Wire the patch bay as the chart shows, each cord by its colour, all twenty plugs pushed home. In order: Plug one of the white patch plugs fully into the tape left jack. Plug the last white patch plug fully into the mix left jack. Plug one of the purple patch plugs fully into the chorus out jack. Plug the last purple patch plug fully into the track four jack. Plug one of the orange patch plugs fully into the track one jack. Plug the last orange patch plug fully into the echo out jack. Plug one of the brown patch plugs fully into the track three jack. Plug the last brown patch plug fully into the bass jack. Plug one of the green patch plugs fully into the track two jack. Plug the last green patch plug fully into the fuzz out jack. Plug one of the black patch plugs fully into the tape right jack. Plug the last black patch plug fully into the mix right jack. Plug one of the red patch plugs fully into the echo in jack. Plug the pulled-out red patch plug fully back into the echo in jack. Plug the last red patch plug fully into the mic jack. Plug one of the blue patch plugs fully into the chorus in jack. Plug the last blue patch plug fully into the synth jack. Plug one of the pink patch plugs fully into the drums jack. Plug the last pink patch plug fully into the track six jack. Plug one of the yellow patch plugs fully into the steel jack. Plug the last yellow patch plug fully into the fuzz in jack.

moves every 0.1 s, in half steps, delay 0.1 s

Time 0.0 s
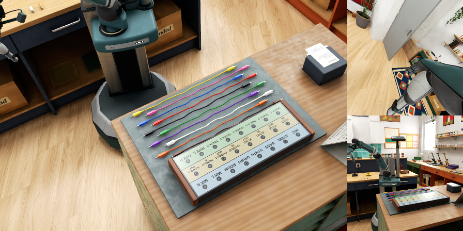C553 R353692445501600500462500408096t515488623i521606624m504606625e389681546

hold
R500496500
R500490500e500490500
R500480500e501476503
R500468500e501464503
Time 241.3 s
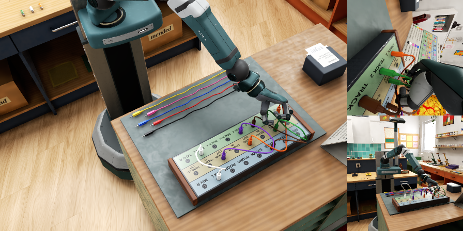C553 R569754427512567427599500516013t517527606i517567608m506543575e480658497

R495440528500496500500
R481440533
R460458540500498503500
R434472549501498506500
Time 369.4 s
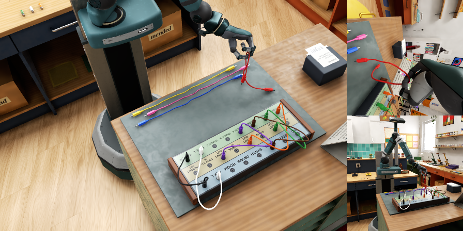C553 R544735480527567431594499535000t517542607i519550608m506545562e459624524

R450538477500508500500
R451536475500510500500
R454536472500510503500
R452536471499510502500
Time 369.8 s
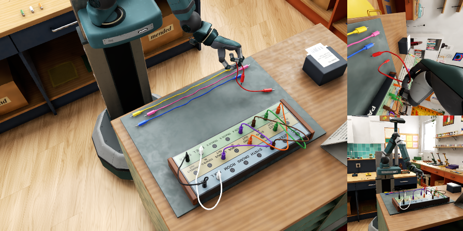C553 R534743475522568429596499529000t517542607i519550608m506545562e461625520

R454538472500510500500
R454540472500510500500
R456540472500510500500
R455542473500510500500
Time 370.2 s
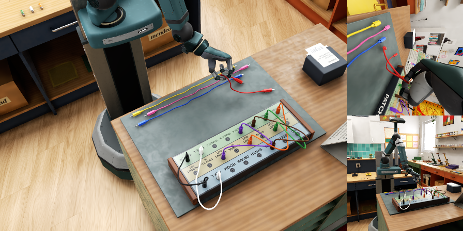C553 R525750471517567428597499523000t517542607i519550608m506545562e463629514

R457544474500510500500
R461546475500510500500
R464550475500510500500
R467552477499508502500
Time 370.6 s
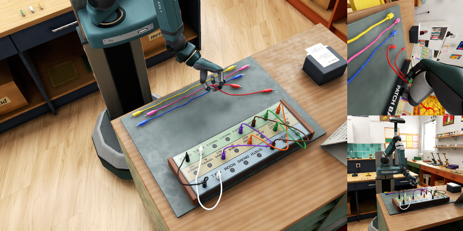C553 R517760466512568427599499516000t517542607i519550608m506545562e467636507

R469546481499508502500
R474538484500506500500
R482528487500506500500
R487520491
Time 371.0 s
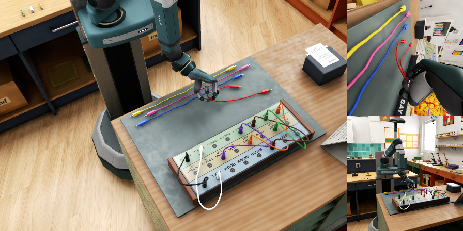C553 R512769462509568427599499511000t517542607i519550608m506545562e471643501

R492512494
R497504498
hold
hold
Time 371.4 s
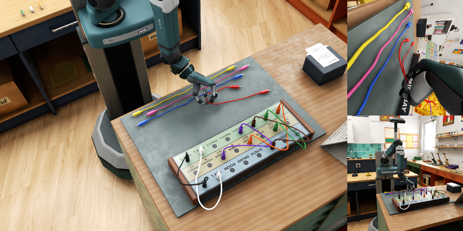C553 R511770462508567427599499511000t517542607i519550608m506545562e471644500

Rt504520484i504482484m500499501
Rt502507493i501496493m500501503
Rt500489499i498513499m500499509
Rt500482500i498519500m500499507
Ri498518502
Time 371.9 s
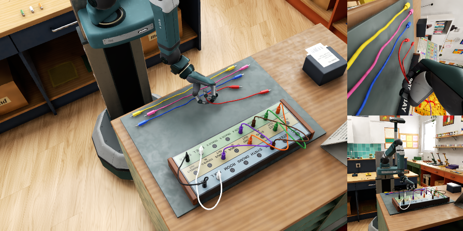C553 R511770462508567427599499511003t517534605i518561607m506544569e471644500

Rt500489501i499510501m500500502
Ri499503500m500499504
hold
Rm500500503
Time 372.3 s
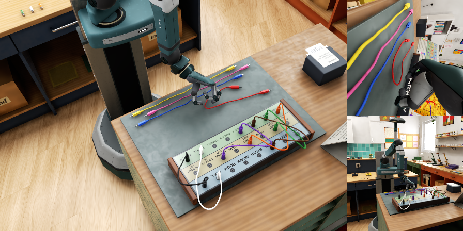C553 R511770462508567427599499511018t517524606i517570608m506543573e471644500

hold
R499498502
R498496506
R499488512500498500500
R499482519500496500500
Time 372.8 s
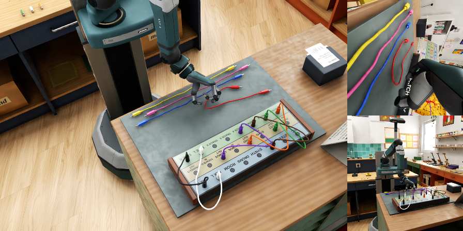C553 R511770462508568427599499511019t517524606i517570608m506544575e471643501

R496470527500496500500
R495454531500494500500
R496438529
R497430518500496500500
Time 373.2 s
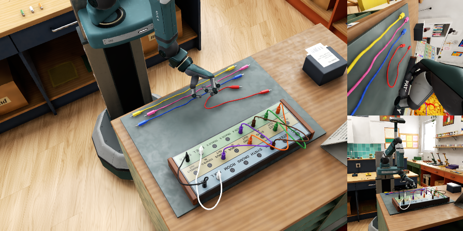C553 R510762468511567427599499514019t517524606i517570608m506544575e466634507

R500430507
R500434497500500500500
R499450494
R501476496
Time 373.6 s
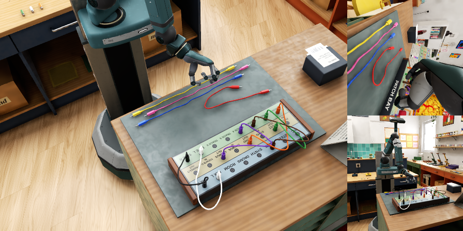C553 R510748469512567427599499515019t517524606i517570608m506544575e455624515

hold
R501500498
hold
R498488499508506496500t500502500i500499500m500500499
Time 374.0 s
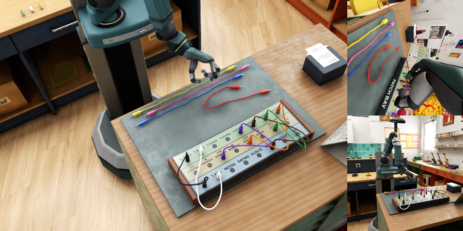C553 R510746469512567427599499515019t517524606i517570608m506544575e454624516

R500472497520516489500t500504499i501496499m500500498
R506464499532526483500t500502500i500498500m500500499
R514464505542532476500t500499500m500500501
R522472511550536471500i500501501
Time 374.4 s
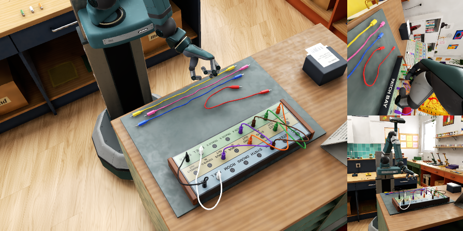C553 R511740470509580441599486497015t517526606i517568607m506544573e448619520

R529480518554540469500t500499500i500501500
R534488521556542469500
R535492523558542470500
R537496524558544470500
